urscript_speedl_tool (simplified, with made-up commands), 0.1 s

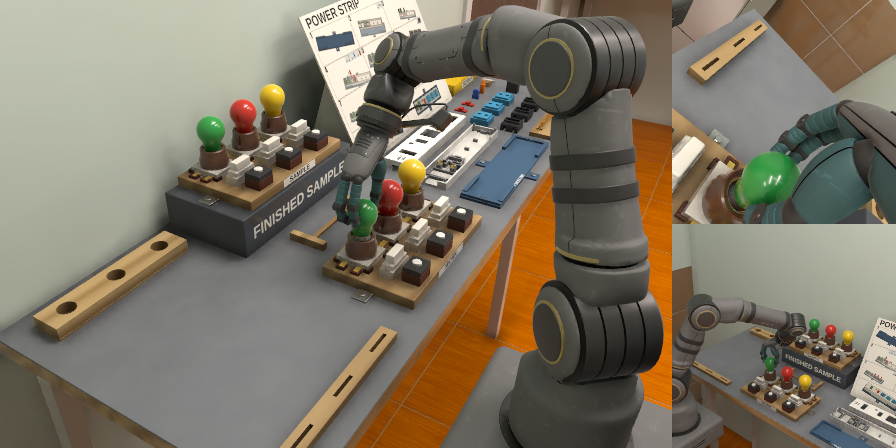R 37 478 768, 0 100 0, -61 0 -79, 39, tips 13 12 104, 20 63 105, 5 63 105. Base. Camera 578, 0 54 84, 100 0 0

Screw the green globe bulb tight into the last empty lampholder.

speedl(in_tool([0.000, 0.000, 0.000, 0.01, 0.00, 1.76]), a=5)
rq_move(181)
set_thumb([0.000, 0.000, 0.000])
set_index([0.000, 0.000, 0.000])
set_middle([0.000, 0.000, 0.000])
set_base([0.000, 0.000, 0.00])
